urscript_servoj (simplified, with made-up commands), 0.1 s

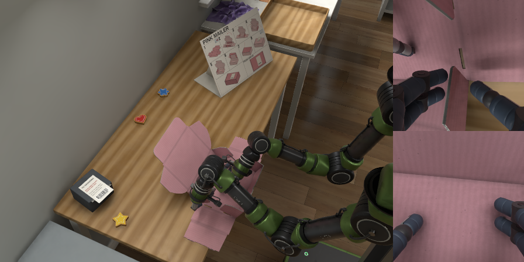R joints -18 8 107 34 -84 92, 573 -16 802, 48 4 -88, 17 -98 5, 80, tips 0 -49 145, 12 48 147, -12 48 146. L joints -9 24 96 -22 -108 -102, 606 126 836, 5 -35 -94, 28 90 -32, 26, tips 0 22 146, 12 -20 147, -12 -22 147. Torso joints 516. Base. Camera 291 892 2156, 27 -61 -75, -91 -41 0
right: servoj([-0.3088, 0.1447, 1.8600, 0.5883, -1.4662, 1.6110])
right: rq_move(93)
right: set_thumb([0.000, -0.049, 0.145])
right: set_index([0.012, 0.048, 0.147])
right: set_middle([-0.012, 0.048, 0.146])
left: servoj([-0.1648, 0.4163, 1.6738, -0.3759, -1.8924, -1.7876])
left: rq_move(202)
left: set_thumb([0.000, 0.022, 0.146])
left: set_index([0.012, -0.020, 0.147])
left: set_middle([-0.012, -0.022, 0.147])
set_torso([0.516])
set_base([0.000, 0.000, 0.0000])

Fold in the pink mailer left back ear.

right: servoj([-0.2957, 0.1376, 1.8329, 0.6169, -1.4478, 1.5907])
right: rq_move(123)
right: set_thumb([0.000, -0.046, 0.145])
right: set_middle([-0.012, 0.041, 0.148])
left: servoj([-0.1711, 0.4160, 1.6564, -0.3795, -1.8785, -1.7790])
left: rq_move(221)
left: set_thumb([0.000, 0.017, 0.146])
left: set_index([0.012, -0.014, 0.147])
left: set_middle([-0.012, -0.017, 0.147])
set_torso([0.515])
set_base([0.000, 0.000, -0.0001])
